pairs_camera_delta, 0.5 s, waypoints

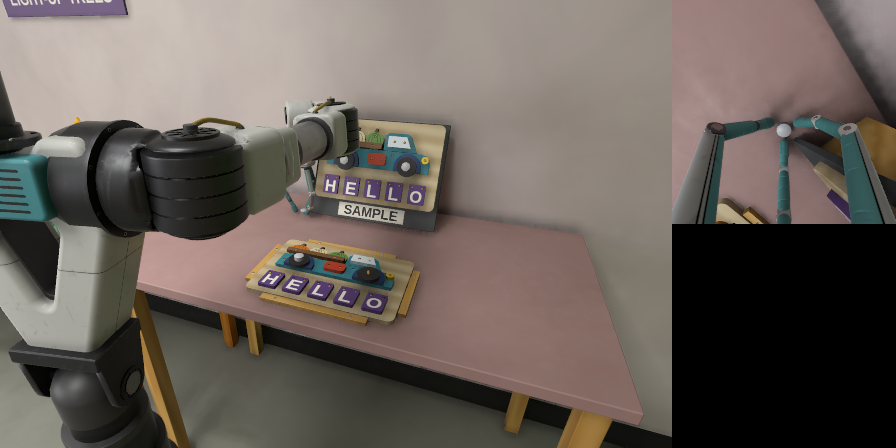R -101 -48 1233, 1 89 47, 100 -2 1, 33, tips 0 -23 200, 20 12 199, -20 11 199. Base. Camera 546, -1 -88 -47

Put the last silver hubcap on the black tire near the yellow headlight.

position x=+1 y=+3 z=+1 rotation rx=+0.1 ry=+0.0 rz=+0.1 grip=-18 thumb thumb_x=+0 thumb_y=+12 thumb_z=+0 index index_x=-9 index_y=-6 index_z=+0 middle middle_x=+9 middle_y=-5 middle_z=+0 | base forward=+0 left=+0 turn_left=+0.0
